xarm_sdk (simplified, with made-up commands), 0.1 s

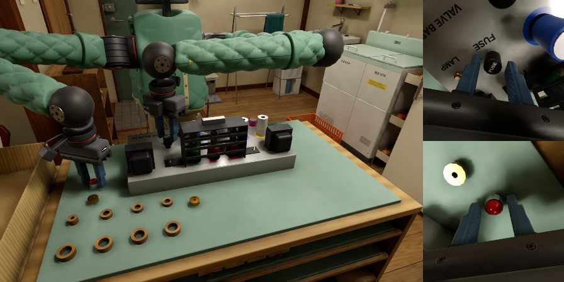R 715 -292 32, 1 0 -100, -50 -87 0, 38. L 648 -88 103, 0 0 -100, 70 72 0, 35. Base. Camera 1303 -129 470, -83 22 -51, 25 97 0
right.set_servo_cartesian([714.5, -291.9, 32.0, 180.0, -0.4, -30.1])
right.set_gripper_position(293)
left.set_servo_cartesian([647.8, -87.6, 103.3, 179.7, 0.0, 135.9])
left.set_gripper_position(267)
base.move(0.0, 0.0, 0.0)

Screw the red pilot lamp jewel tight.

right.set_servo_cartesian([714.5, -291.9, 29.9, 180.0, -0.4, -30.0])
right.set_gripper_position(76)
left.set_servo_cartesian([648.4, -83.8, 128.1, 179.7, 0.1, 135.9])
